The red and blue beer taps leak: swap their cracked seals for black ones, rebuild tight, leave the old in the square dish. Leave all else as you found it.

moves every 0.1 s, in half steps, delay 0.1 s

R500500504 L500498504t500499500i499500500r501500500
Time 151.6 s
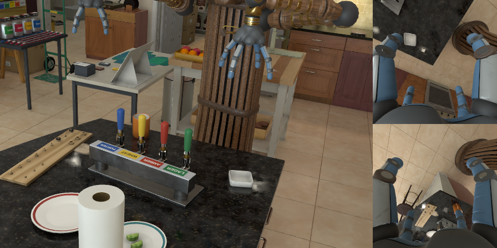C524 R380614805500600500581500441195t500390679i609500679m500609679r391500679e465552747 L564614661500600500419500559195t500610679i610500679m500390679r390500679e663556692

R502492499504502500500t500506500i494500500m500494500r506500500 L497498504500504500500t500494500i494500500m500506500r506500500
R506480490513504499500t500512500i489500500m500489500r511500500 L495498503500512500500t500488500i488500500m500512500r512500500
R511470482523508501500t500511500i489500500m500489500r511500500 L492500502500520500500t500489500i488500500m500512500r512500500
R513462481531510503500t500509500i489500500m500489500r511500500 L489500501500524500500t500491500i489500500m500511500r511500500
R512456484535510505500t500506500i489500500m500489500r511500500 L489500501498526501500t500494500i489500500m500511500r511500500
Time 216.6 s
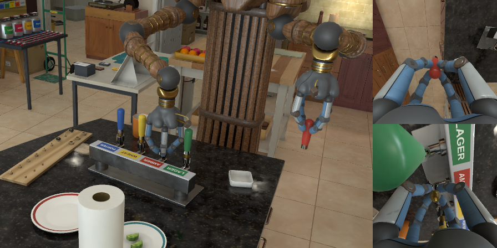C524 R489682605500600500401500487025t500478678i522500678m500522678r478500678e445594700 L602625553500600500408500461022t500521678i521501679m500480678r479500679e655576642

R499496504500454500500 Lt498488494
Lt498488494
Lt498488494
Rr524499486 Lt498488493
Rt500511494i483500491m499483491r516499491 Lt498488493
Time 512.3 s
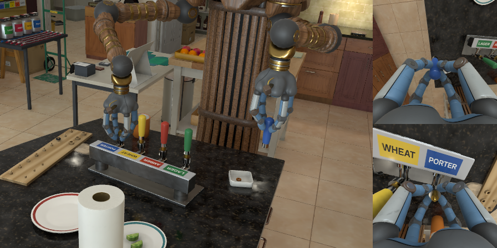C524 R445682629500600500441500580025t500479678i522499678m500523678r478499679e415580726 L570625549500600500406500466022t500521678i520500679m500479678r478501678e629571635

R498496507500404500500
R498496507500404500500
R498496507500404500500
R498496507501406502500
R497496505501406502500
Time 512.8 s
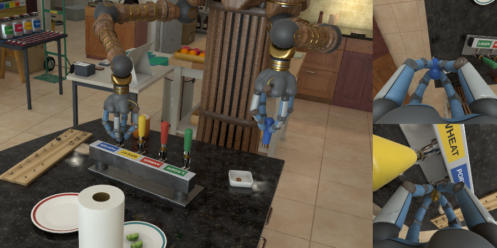C524 R445682629501600499400501502025t500479678i522498679m501523678r478500678e414581727 L570625549500600500406500466022t500521678i520500679m500479678r478501678e629571635

R497496505500408500500
R496496506500440500500
hold
hold
hold
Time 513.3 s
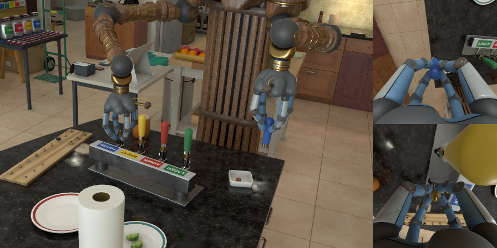C524 R445682629501600499413500450025t500479678i522498679m501523678r478500678e414582727 L570625549500600500406500466022t500521678i520500679m500479678r478501678e629571635

R497496505501504502500t500509495i485501492m499487493r515499492
R497496505501508502500t500501500i498500500m500499500r502500500
R497498505500510500500t500499500i501500500m500501500r499500500
R497498505500516500500t500498500i501500500m499501500r498500500
R497498505500532500500t500498499i501501499m499501499r498500499
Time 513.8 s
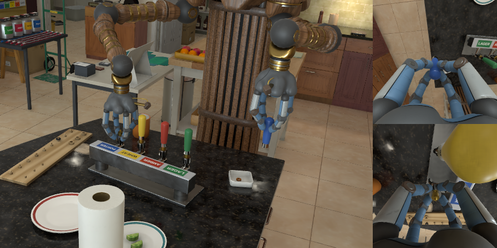C524 R445681629500600500411500455028t500477679i525498680m502525679r477501679e414582727 L570625549500600500406500466022t500521678i520500679m500479678r478501678e629571635

R497498503500548500500t500498499i501501499m499502499r497500499
R499500503500568500500t500497500i502501499m500503500r497500500
R501500502500584500500i502501499m500502500
R499498503500590500500 Lt499488494i484502492m500515493r519500490
R499498504500592500500t500499500i502501500r498500500
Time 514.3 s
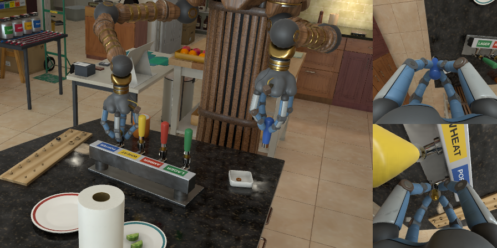C524 R445681629500600500401500514035t500473678i527498679m501527678r474500678e414581726 L570625549500600500406500466022t500521678i520500679m500479678r478501678e629571635

R501498504500592500500
R501498502498592501500
R501498502498592501500m499501500
R499498503500592500500t500499500i500501500m499501500
R499498503500592500500t500499501m499501501
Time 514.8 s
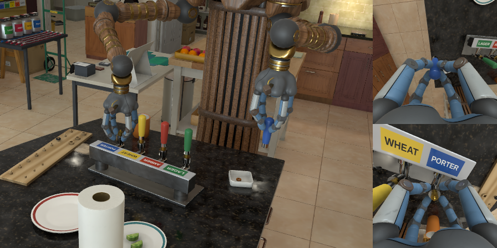C524 R445681629500600500448500586036t500472678i529499679m501528678r472500678e415579726 L570625549500600500406500466022t500521678i520501679m500479679r478500678e629571635

R501498504500592500500
R501496504500592500500
R501496502500592500500e506506494
R501498502500592500500 Le480494496
R499500504500592500500
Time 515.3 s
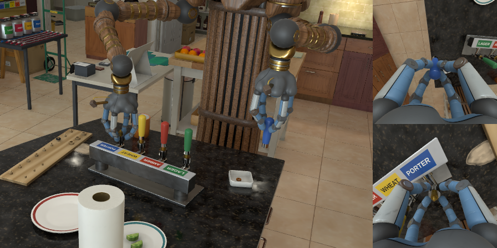C524 R445681629500600500534500594038t500471679i529500679m500529679r472500678e415578725 L570625549500600500406500466022t500521678i520501679m500479679r478500678e629571635

R499498503498592501500 Lt499489494i484501491m499515492r519500489
R501500504500592500500 Lt499489494
R501498502500592500500 Lt499489494
R501498502500592500500 Lt499488494
R501496502500592500500e511492488 Lt499488494
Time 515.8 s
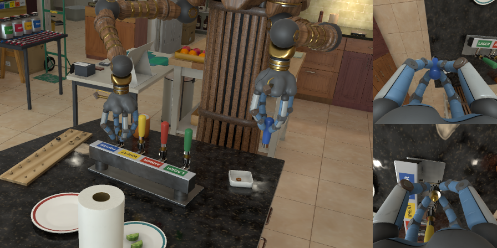C524 R445681629500600500594500533038t500471679i529500679m500529679r472500678e416576725 L570625549500600500406500466022t500521678i520501679m500479679r478500678e629569635

R499498503500592500500 Lt499489494i484500491
R499498504500592500500 Lt499489494
R499498504500592500500 Lt499489494
R499498503500592500500e521472481 Lt499489494i484501491
R501498502500588500500 Lt499489494
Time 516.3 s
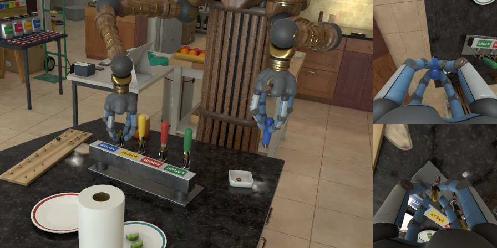C524 R445682629500600500585500447038t500471679i529500679m500529679r472500678e417572724 L570625549500600500406500466022t500521678i520500679m500479679r478500678e629569635

R501496502498560501500 Lt499489494
Lt499489494
R497498503500504500500 Lt499489494
Lt499489494
Rt500502500i499500500m500498500r501500500 Lt499489494
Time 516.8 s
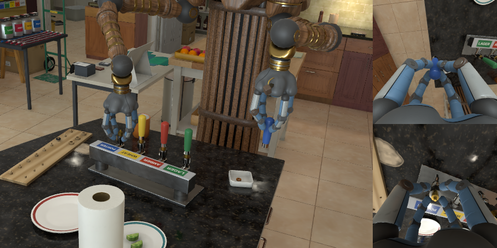C524 R445681629500600500561500421038t500471679i529500679m500529679r472500678e419566722 L570625549500600500406500466022t500521678i520501679m500479679r478500678e629570635

R501498504500496500500t500506500i495500500m500495500r504500500 Lt499489494
R501498504500492500500m500495500 Lt499489494
R501498504500490500500t500506500i495500500m500495500r504500500 Lt499489494r518501490
R499498503499488498500t500501499i495500500m500499499r504500500 Lt499489494
R499498503499474498500i495500500m500500499r500499500 Lt499489494
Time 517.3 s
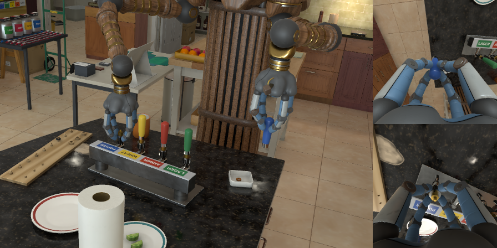C524 R445681629500600500566500425029t500477680i525500679m500525680r475500679e419567722 L570625549500600500406500466022t500521678i520501679m500479679r478500678e629570635

R499498503500456500500t500504498i497500498m500495498r503500499 Lt499489494
R501500504500434500500t500509496i491499494m500488495r509500495e492544502 Lt499489494
R501500502500416500500t500513495i484499491m500482492r516501492e485568511 Lt499489494r518500490
R499498503500410500500t500514494i483498491m501482491r517502491 Lt499489494
R499498504498408501500 Lt499489494
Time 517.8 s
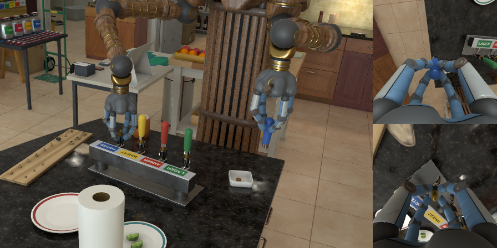C524 R445681629501600500596500473025t500478679i522501678m499523679r477499678e416574724 L570625549500600500406500466022t500521678i520501679m500479679r478500678e629570635

R501498504498406501500 Lt499489494
R501498504500406500500 Lt499489494
R501498504500406500500 Lt499489494
R501498504500406500500 Lt499489494
R501498504500406500500 Lt499489494
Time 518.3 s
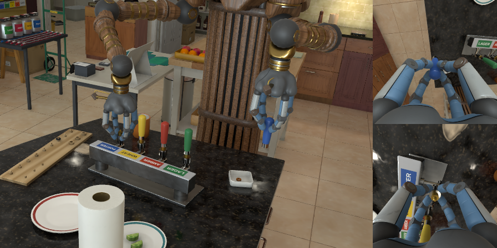C524 R445681629500600500581500559025t500479679i522501678m499523679r477500678e415577725 L570625549500600500406500466022t500521678i520501679m500479679r478500678e629570635

R501498504500406500500 Lt499489494
R499498504500406500500 Lt499489494
R499498504500406500500i484496491r516502491 Lt499489494
R500498506500406500500 Lt499489494
R500498506500406500500 Lt499489494
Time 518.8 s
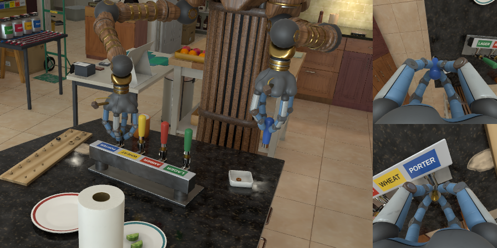C524 R445681629500600500504500600025t500479679i522501678m499523679r477500678e415579726 L570625549500600500406500466022t500521678i520501679m500479679r478500678e629570635

R499498504500406500500 Lt499489494
R499498504500406500500 Lt499489494
R499498504500406500500 Lt499489494
R497498505500406500500 Lt499489494
R497498505500406500500 Lt499489494
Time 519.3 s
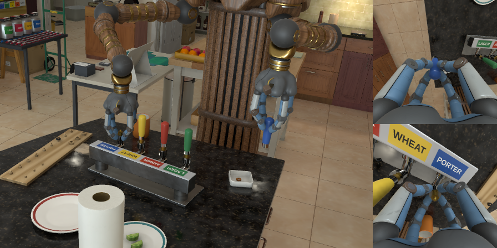C524 R445681629500600500424500565025t500478679i522500678m500523679r477500678e414581726 L570625549500600500406500466022t500521678i520501679m500479679r478500678e629570635

R497498505500406500500 Lt499489494
R497498505500406500500 Lt499489494
R497498505500408500500 Lt499489494
R497498505501408502500 Lt499489494
R497498503501406502500 Lt499489494m500516492
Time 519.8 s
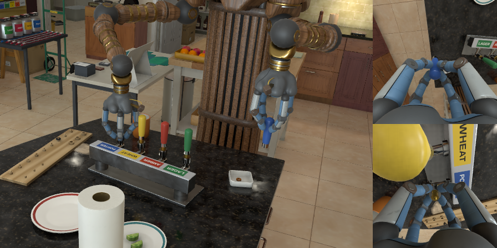C524 R445681629501600499402501481025t500478679i522500678m500523679r478500678e414582727 L570625549500600500406500466022t500521678i520501679m500479679r478500678e629570635

R499498503500406500500 Lt499489494
R497498503500406500500 Lt499489494
R497498503500406500500 Lt499489494
R499498503500406500500 Lt499489494
R499498503500406500500 Lt499489494
